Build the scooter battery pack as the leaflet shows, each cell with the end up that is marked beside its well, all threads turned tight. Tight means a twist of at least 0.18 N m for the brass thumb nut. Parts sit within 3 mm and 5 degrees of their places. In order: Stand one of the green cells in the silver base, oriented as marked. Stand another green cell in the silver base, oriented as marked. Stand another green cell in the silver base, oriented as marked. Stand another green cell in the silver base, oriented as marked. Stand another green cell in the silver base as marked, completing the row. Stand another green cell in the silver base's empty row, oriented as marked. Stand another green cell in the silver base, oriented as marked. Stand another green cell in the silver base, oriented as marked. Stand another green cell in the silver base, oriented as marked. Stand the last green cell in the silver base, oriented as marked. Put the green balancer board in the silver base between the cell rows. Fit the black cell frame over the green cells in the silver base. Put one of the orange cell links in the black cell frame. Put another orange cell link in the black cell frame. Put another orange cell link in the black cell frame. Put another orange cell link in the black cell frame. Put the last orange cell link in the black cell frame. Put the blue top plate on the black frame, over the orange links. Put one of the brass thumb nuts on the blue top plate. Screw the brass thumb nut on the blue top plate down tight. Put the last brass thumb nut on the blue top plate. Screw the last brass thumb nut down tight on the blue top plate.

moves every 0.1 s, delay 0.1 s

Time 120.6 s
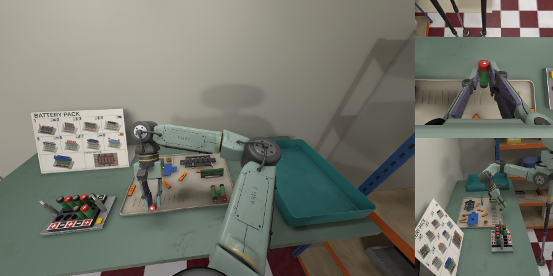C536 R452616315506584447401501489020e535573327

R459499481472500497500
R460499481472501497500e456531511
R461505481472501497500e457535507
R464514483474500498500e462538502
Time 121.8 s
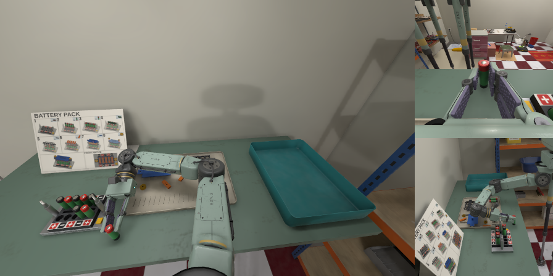C536 R423625302510530405401500489020e503601334

R500507500501500499500
R500506500
R500504500
hold
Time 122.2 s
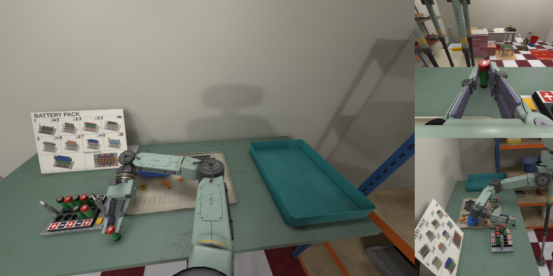C536 R423627302511531405401501489020e503602333

hold
hold
R500499500500500500516
hold
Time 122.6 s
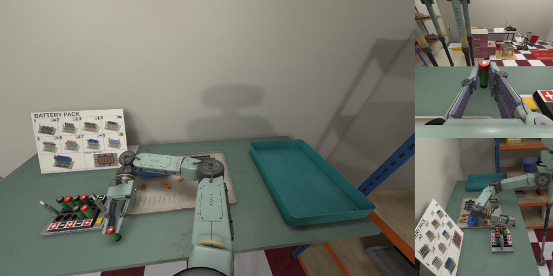C536 R423628302511531405401501489020e503602333

hold
hold
hold
hold
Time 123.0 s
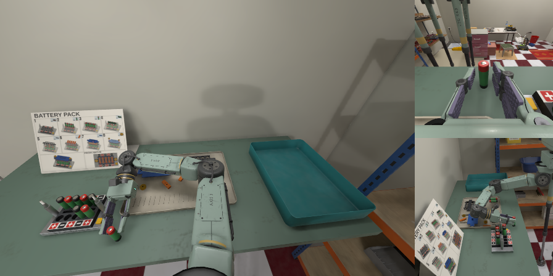C536 R423628302511531405401501489036e503602333

R500500500503500501500
R500500499508500501500
R500498498514500501500
R500497497520500502500e508471504
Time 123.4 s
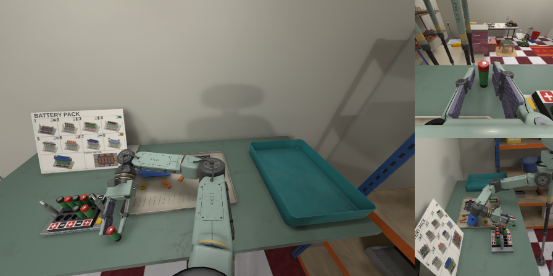C536 R423628301510538408401501489036e504600334

R500497497523500502500
R501496498525500503500
R500496498525500503500
R500496498525500503500e509461499
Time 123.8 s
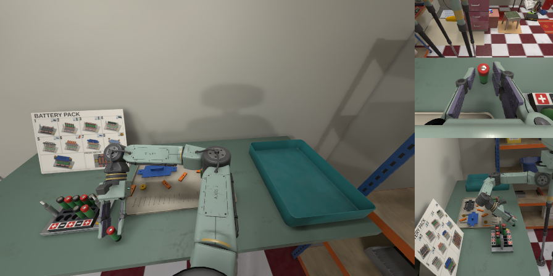C536 R423626300509567426401501489036e507588335

R500496498525500503500e506462498
R501496498525500503500e505462496
R500495498525500503500e502462495
R501496498525500503500
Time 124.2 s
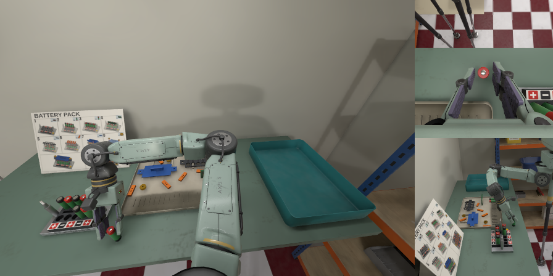C536 R423625299506589455401501489036e510571334

R500495498524500503500
R501496498524500503500
R500496499520500503500
R500496499515499502500e495483495
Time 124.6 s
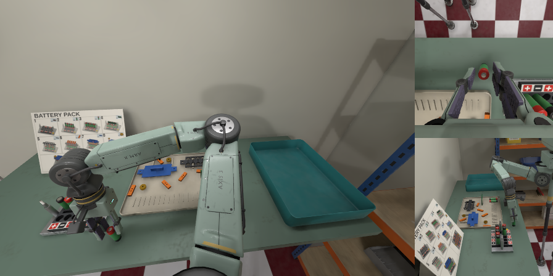C536 R424623298501599489401500490036e509556331

R500498500509500501500e495495499
R500499500504500500500
hold
hold
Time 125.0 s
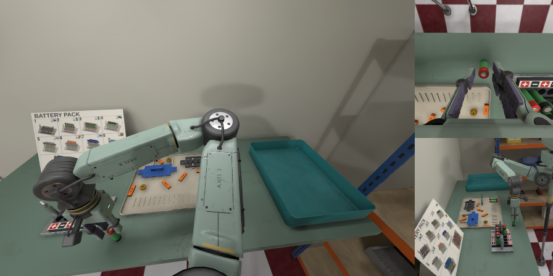C536 R424622298500600500401500489036e508552330

R500500500500500500464
hold
hold
hold
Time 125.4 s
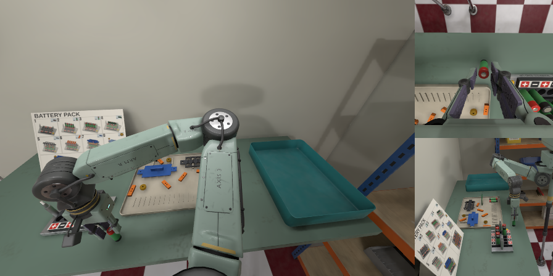C536 R424622298500600500401500489025e508552330

hold
hold
hold
hold
R500498500
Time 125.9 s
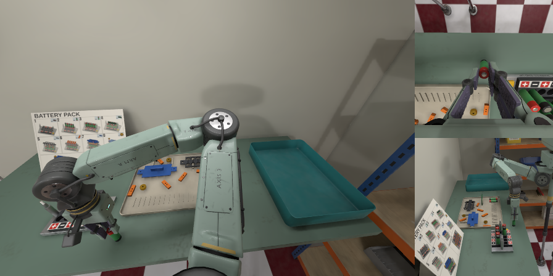C536 R424622298500600500401500489019e508552330

R500488500e501502500
R497475501500502500500e500508503
R489463504500511500500e491498500
R478459507500521500500e481486497
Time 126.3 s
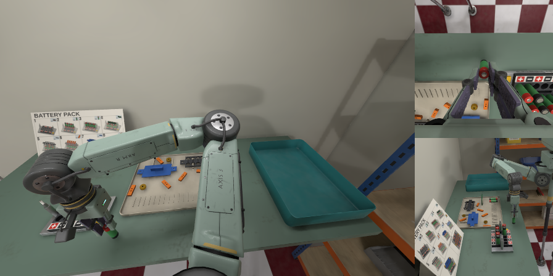C536 R423615299500600500400500492019e508553330

R467464510500531500500e469489498
R460473513500538500500e463490497
R457479514500541500500e460496497
R457480514501541500500e460496495
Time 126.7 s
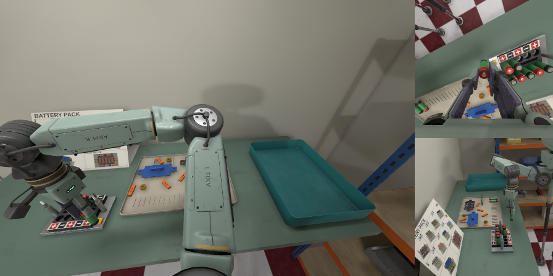C536 R409601303501600499408501538019e497549329

R456480514501542500500
R457482514501541501500
R458491514501540501500e464501492
R462505513501537501500e466511496
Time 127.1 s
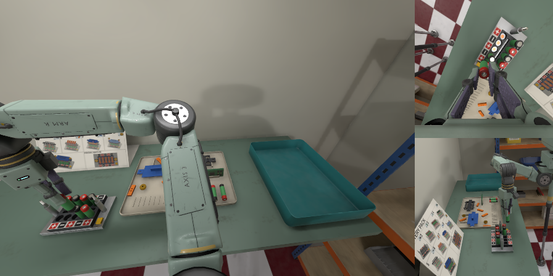C536 R390593309501600500446501584019e480545326

R476529509501523501500
R490543503501510501500
R499542500
R500530501
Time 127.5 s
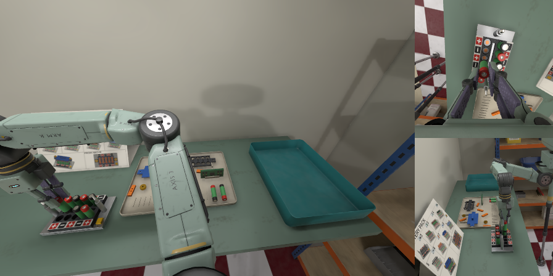C536 R382605312501600500472500596019e470551326

R500516501
hold
hold
hold
R500501500
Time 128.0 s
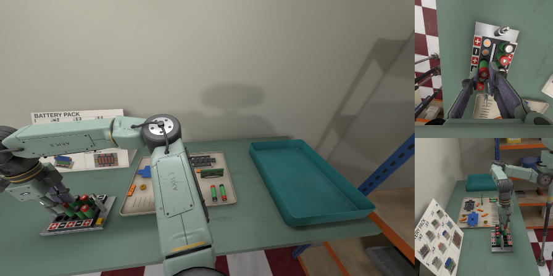C536 R382611312500600500472500596019e471555327

R500504500
R501506500
R501506500
R500505500
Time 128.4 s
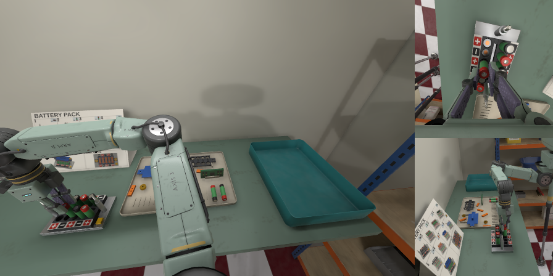C536 R382613312500600500472500596019e471555327

R500505500
R500506500
R500506500
R500506500
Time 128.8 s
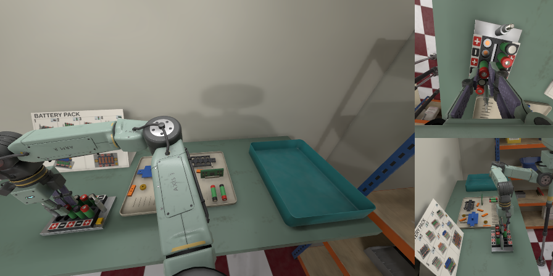C536 R382615312500600500472500596019e471556328

R500505500
R500505500
R500504500
hold
